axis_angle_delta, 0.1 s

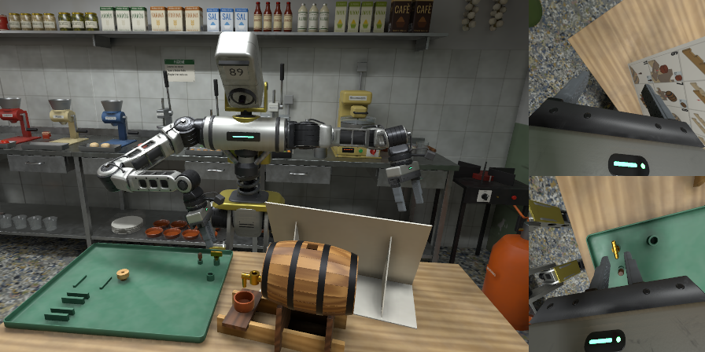R 314 -75 890, 0 31 -95, 100 0 0, 26. L 271 538 1034, 26 26 -93, 70 -71 0, 95. Base. Camera 1258 176 1403, -95 -8 -29, -9 100 2

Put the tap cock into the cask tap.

right position: -0.3 0.6 -1.7; rotation: -0.05 -0.63 0.78 0.7
left position: 0.0 0.0 0.0
base: 0.0 0.0 0.0
